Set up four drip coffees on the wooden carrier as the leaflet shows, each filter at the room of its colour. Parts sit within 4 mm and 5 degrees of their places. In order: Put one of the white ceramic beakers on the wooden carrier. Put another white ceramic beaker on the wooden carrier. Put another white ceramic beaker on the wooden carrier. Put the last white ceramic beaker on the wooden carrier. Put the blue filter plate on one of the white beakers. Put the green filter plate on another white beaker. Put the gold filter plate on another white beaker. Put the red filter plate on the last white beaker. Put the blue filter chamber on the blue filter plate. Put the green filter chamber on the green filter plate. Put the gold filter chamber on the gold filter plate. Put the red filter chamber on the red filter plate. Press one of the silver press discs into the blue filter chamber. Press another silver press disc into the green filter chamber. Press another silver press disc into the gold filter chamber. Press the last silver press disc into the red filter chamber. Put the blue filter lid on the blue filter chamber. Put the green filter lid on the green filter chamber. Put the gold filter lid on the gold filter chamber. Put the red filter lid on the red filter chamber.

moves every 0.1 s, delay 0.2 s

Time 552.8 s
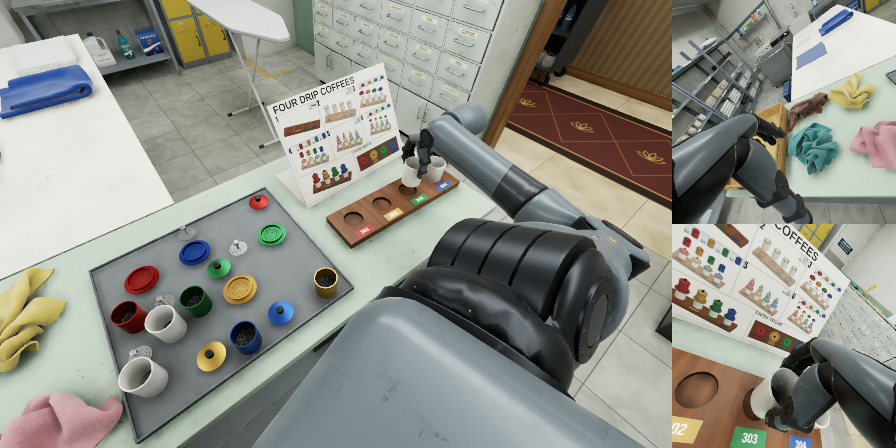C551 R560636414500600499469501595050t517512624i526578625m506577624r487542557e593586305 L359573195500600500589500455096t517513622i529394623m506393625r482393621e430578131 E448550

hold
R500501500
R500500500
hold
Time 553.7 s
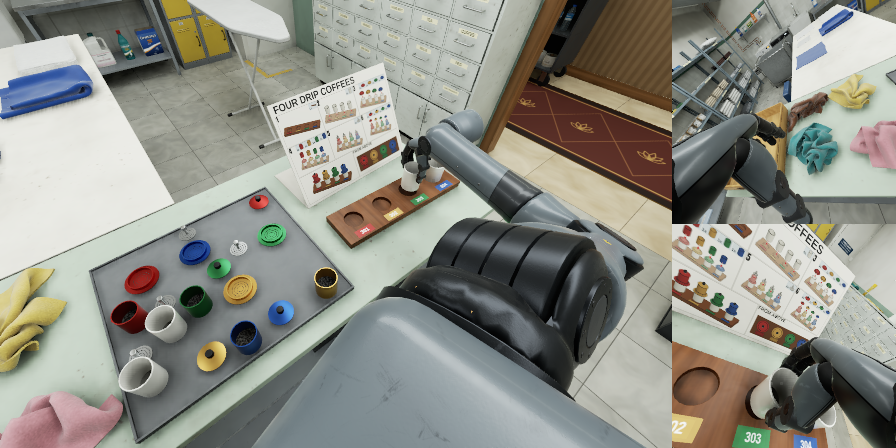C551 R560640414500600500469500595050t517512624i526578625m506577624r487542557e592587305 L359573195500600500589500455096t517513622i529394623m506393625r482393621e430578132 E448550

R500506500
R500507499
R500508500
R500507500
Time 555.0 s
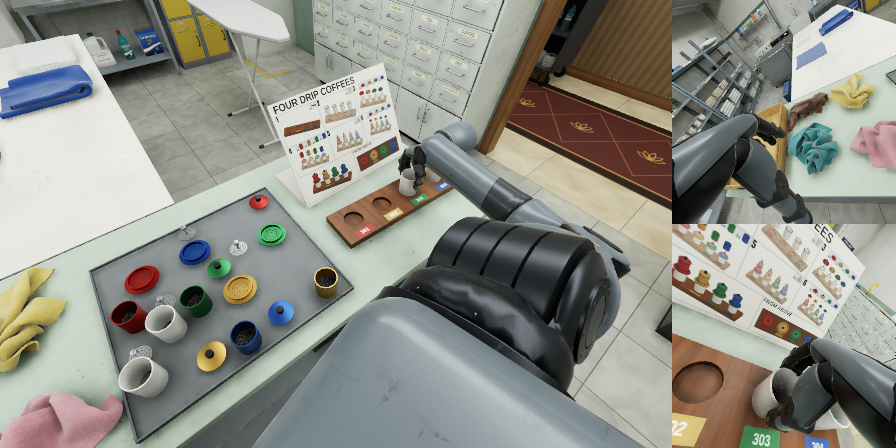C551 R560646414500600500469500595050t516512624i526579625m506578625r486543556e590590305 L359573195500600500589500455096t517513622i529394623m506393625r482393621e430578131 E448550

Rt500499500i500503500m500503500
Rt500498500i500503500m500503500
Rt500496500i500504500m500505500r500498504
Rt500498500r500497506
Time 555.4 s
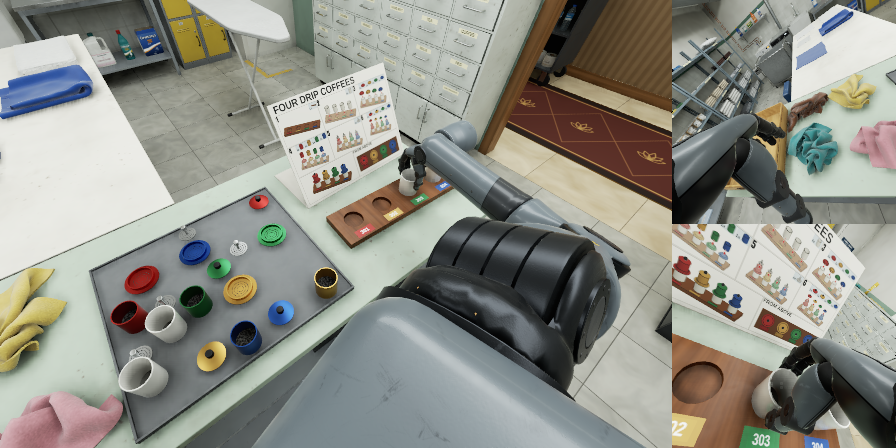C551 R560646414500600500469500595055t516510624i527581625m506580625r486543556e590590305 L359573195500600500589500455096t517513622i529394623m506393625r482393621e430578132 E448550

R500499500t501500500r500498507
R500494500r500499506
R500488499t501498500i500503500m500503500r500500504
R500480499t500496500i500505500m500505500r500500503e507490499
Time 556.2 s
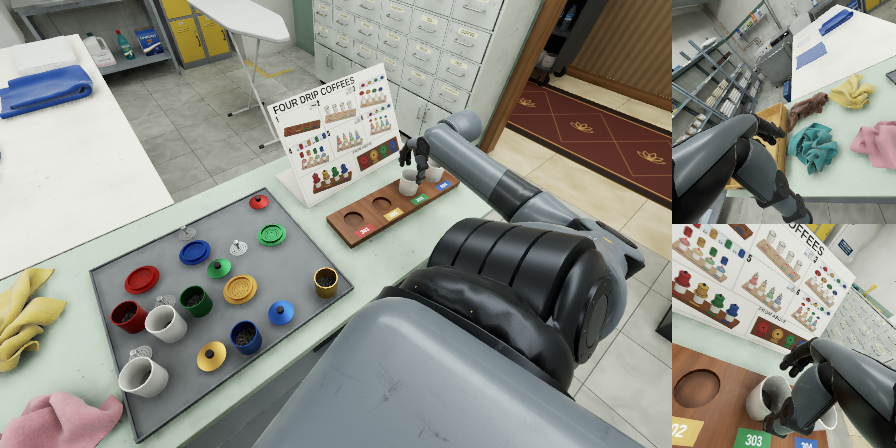C551 R559638414500600500469500595068t517505624i527589625m506589625r487540566e593586305 L359573195500600500589500455096t517513622i529394623m506393625r482393621e430578132 E448550

R460491471500498500500
R457496469500497500500
R457500469500497500500
R458501469500497500500
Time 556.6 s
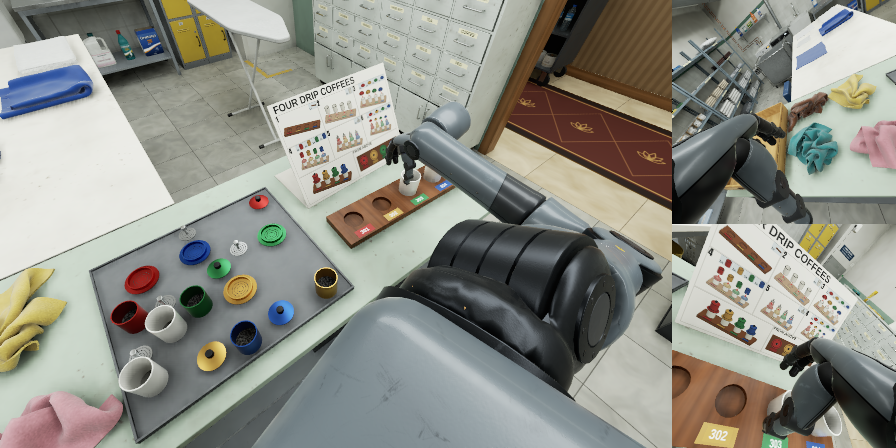C551 R545631403500600500466500594069t516504624i527589625m506590625r487540566e595587300 L359573195500600500589500455096t517513622i529394623m506393625r482393621e430578132 E448550

R457500469499497501500
R457499469499496501500
R457500468500496500500e495505502
R457501468500496500500
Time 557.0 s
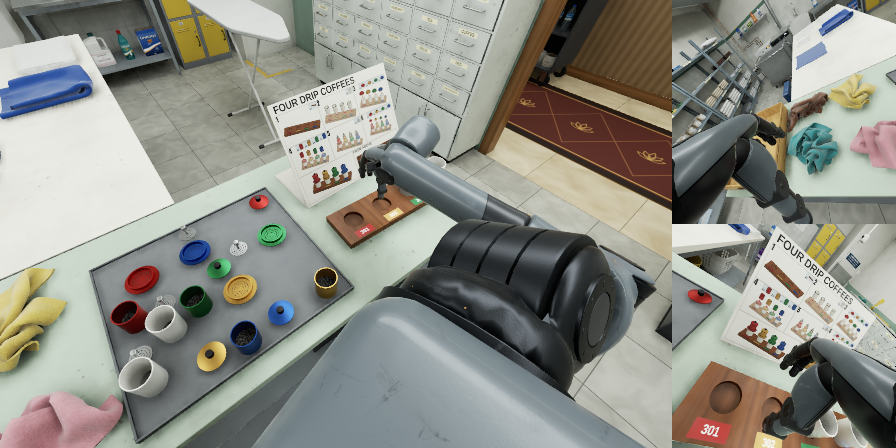C551 R526631389500600501462500593069t516504624i527589625m506590625r487540566e593591297 L359573195500600500589500455096t517513622i529394623m506393625r482393621e430578132 E448550

R457500469499496500500
R457500469499496500500
R457501469500495500500
R457501468500495501500
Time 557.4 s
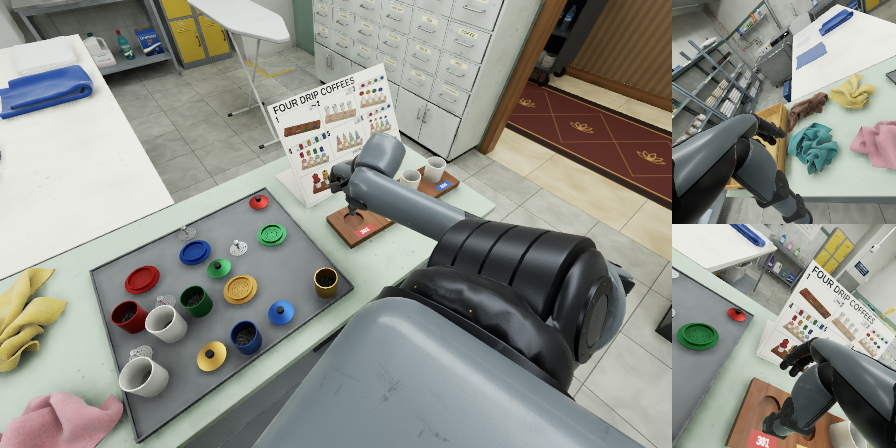C551 R508631375500600500457500590069t516504624i527589625m506590625r487540566e590594299 L359573195500600500589500455096t517513622i529394623m506393625r482393621e430579132 E448550

R457500468499496501500
R457500468499496500500
R457500469500495500500
R457500469500495500500e473512516
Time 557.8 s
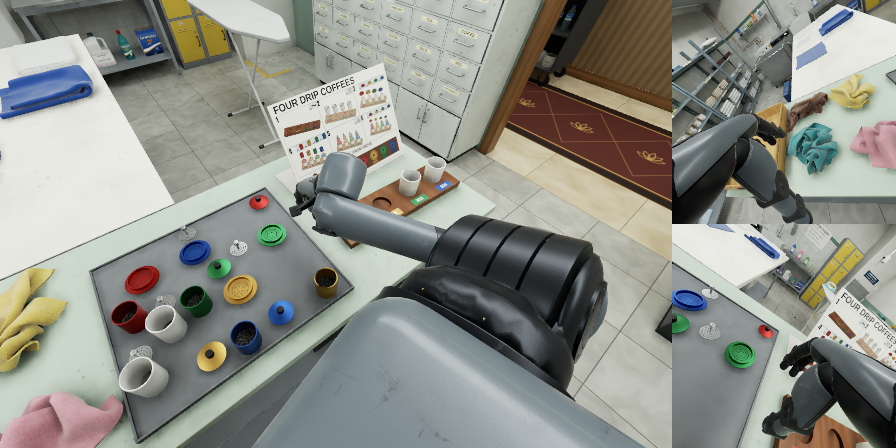C551 R489631361500600500451500587069t516504624i527589625m506590625r487540566e583600304 L359573195500600500589500455096t517513622i529394623m506393625r482393621e430579132 E448550

R457500468499496501500e469512515
R457501468499496501500
R457501468500496500500
R457500468500496500500
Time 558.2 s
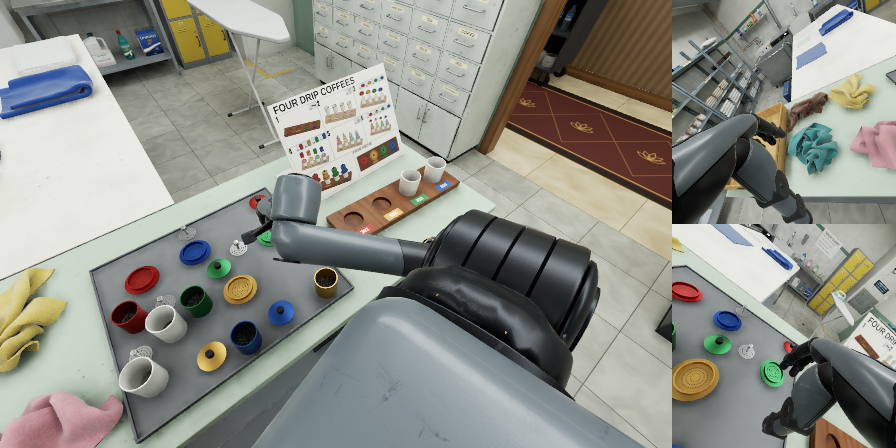C551 R470632347500600500446500584069t516504624i527589625m506590625r487540566e570605311 L359573195500600500589500455096t517513622i529394623m506393625r482393621e430579131 E448550

R457500468499496500500
R457501468499496500500
R458500468500496501500
R458500467500497501500
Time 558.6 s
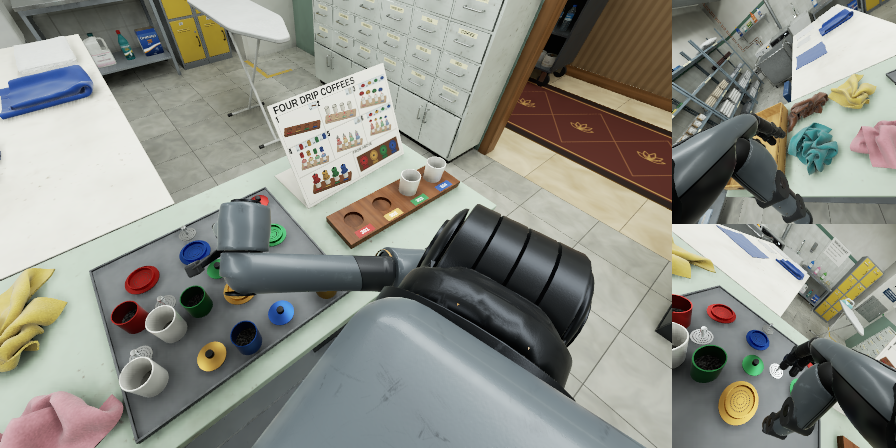C551 R451632333501600500441500581069t516504624i527589625m506590625r487540566e552611314 L359573195500600500589500455096t517513622i529394623m506393625r482393621e430579132 E448550

R458501467499497500500e456504497
R457502468499497500500e456501496
R459503469500497500500
R466506474500498501500
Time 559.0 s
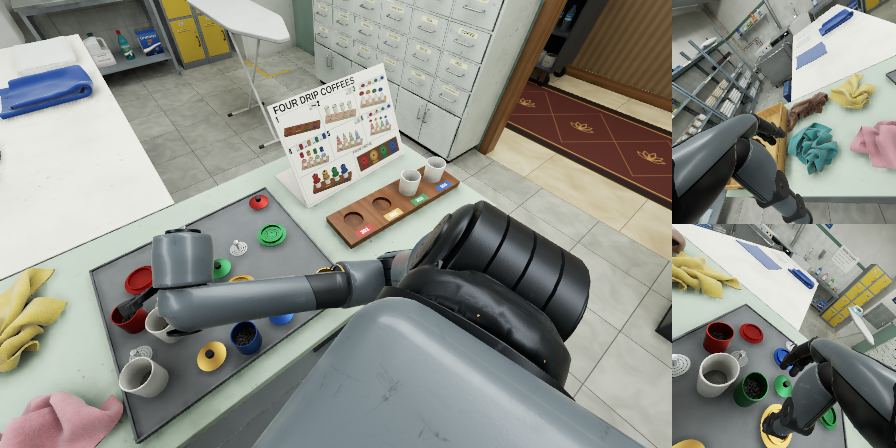C551 R432632319500600500437500578069t516504624i527589625m506590625r487540566e532614313 L359573195500600500589500455096t517513622i529394623m506393625r482393621e430579132 E448550

R475508481
R487509490
R496509497
R500506500
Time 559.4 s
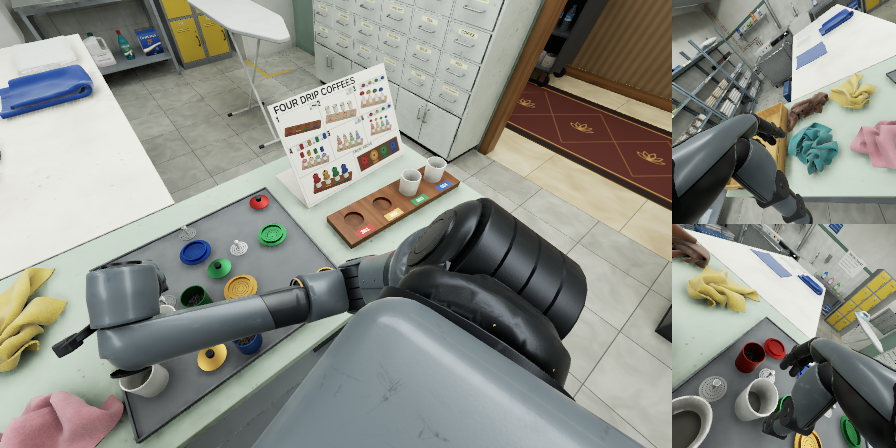C551 R418635308501600500435500576069t516504624i527589625m506590625r487540566e517614309 L359573195500600500589500455096t517513622i529394623m506393625r482393621e430579132 E448550

hold
R501500500500499500500
hold
R500500501
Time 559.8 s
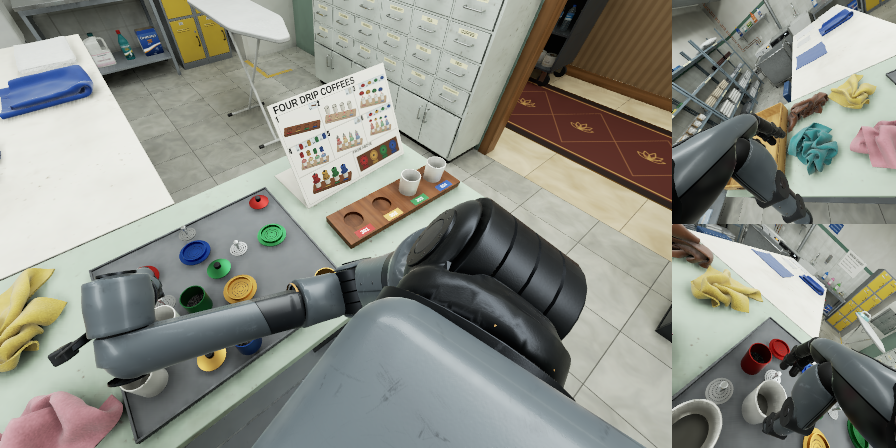C551 R416638307500600500435500576069t516504624i527589625m506590625r487540566e516615308 L359573195500600500589500455096t517513622i529394623m506393625r482393621e430579131 E448550

hold
hold
R500500500
R501504499
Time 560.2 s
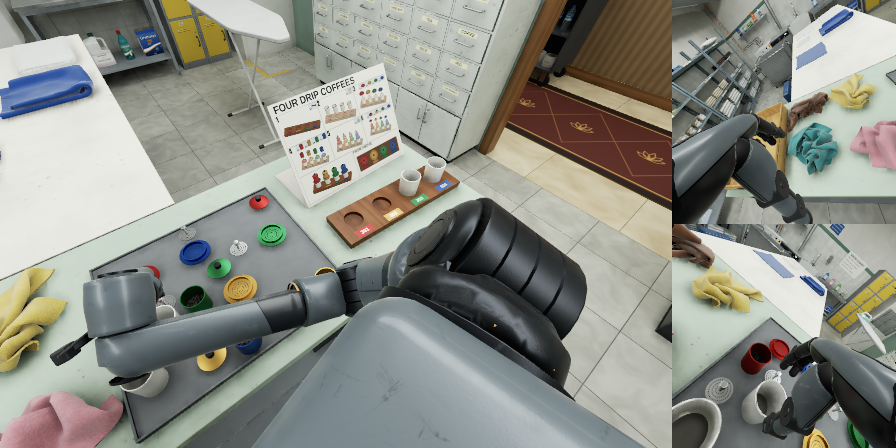C551 R416638307500600500434500576069t516504624i527589625m506590625r487540566e517615308 L359573195500600500589500455096t517513622i529394623m506393625r482393621e430579132 E448550

R502512499
R502518500
R501519500
R501517500t500505500i500496500m500495500
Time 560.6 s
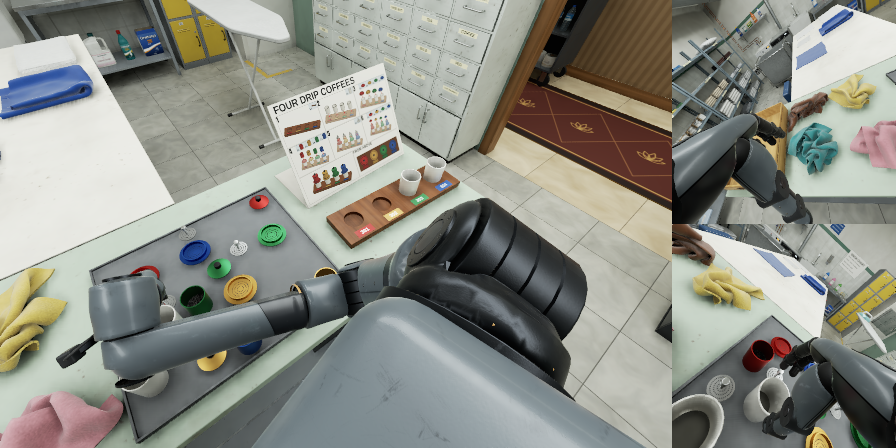C551 R417641307500600500435500576069t516504624i527589625m506590625r487540566e518615308 L359573195500600500589500455096t517513622i529394623m506393625r482393621e430579132 E448550

R500513500
R500509500t500505500i500496500m500495500
R500506500t500502500i500499500m500499499e501499502
Rt500506500i500497500m500497499r500500499e501499503
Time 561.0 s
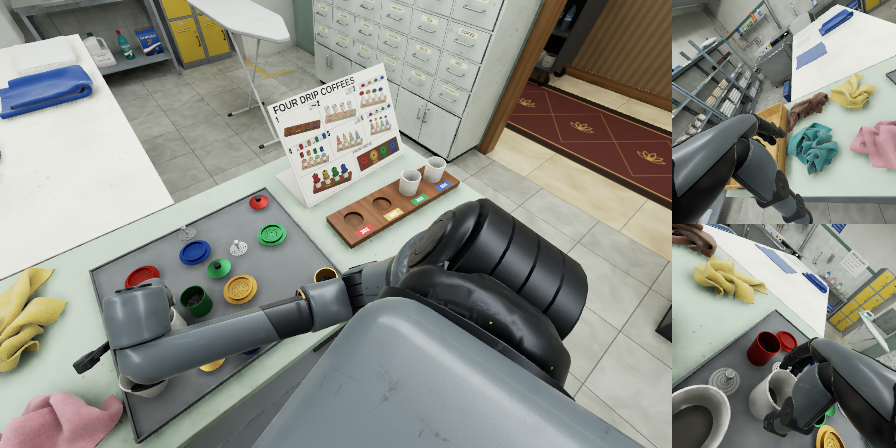C551 R417648307500600500434500575062t517508624i527586625m506586625r487540566e520616307 L359573195500600500589500455096t517513622i529394623m506393625r482393621e430579132 E448550

Rt500501500i500499500m500499500r500500501
Rt500505500i500497500m500496500r500500499
R500500500t500501500m500498500r500500501
Rt500504500i500495500m500495500
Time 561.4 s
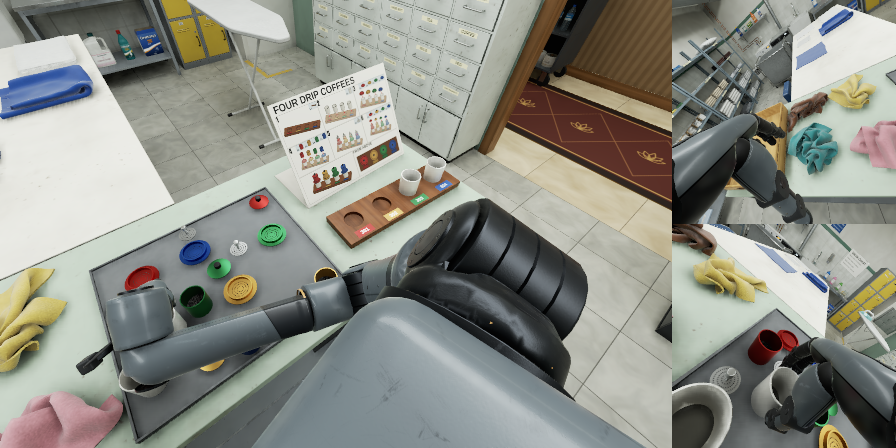C551 R417649307500600500434500576054t517512624i527583625m506582625r487540566e520616307 L359573195500600500589500455096t517513622i529394623m506393625r482393621e430579132 E448550

Rt500499500m500495500
Rt501500500i500500499m500499500
Rt501506500i500499500m500499500r500500499
Rt501513499i500497500m500498499r500500497
Rt500515499i500494500m500495499
Rt500512499r500500497
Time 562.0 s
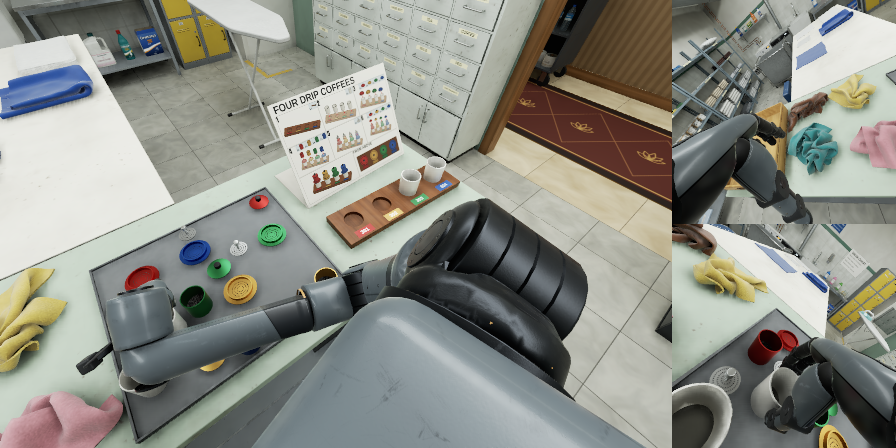C551 R417649307500600500434500576053t517512624i527581624m506580625r487540567e520616307 L359573195500600500589500455096t517513622i529394623m506393625r482393621e430579132 E448550

Rt500513498i499492499m500492498r500500497
Rr500500497
Rt501513498r500500497
R500499500m500493499r500500497
R501495500
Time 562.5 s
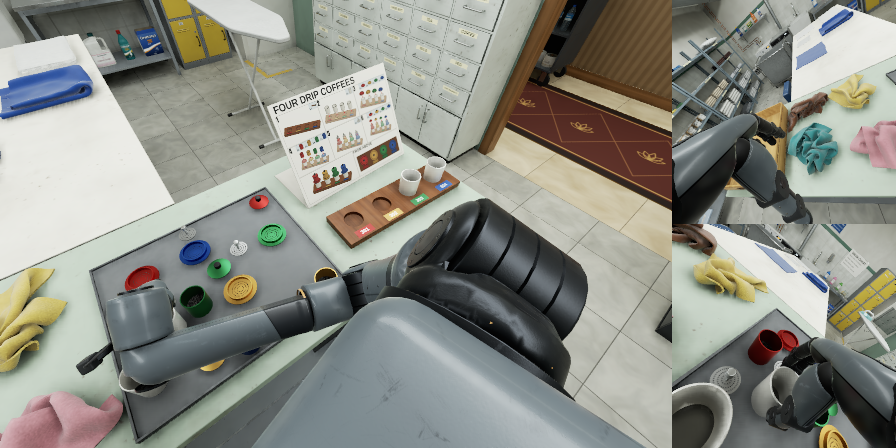C551 R417649307500600500434500576050t516514624i527581625m506580624r487540562e520616307 L359573195500600500589500455096t517513622i529394623m506393625r482393621e430579132 E448550

R501490500r500501497
R501484500
R501476500
R502466502r500501499
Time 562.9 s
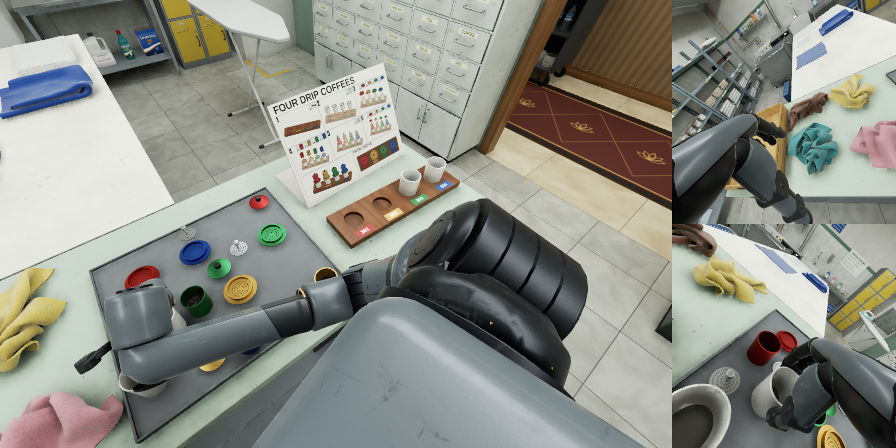C551 R417647307500600500434500576050t516514624i527581624m506580624r487541559e520616308 L359573195500600500589500455096t517513622i529394623m506393625r482393621e430579132 E448550

R505459504500501500500
R510454507e493494509
R516452511500501500500e496493511
R525457519500502500500e505495511
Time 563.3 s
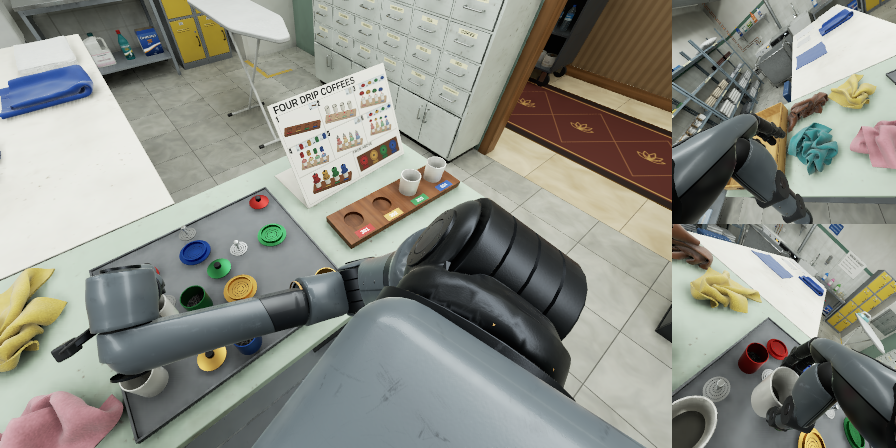C551 R418633308500600500435500576050t516514624i527581624m506580624r487542557e518614309 L359573195500600500589500455096t517513622i529394623m506393625r482393621e430579132 E448550

R533467525500503499500
R539480529500504499500
R543491532500505500500
R545498534500505499500
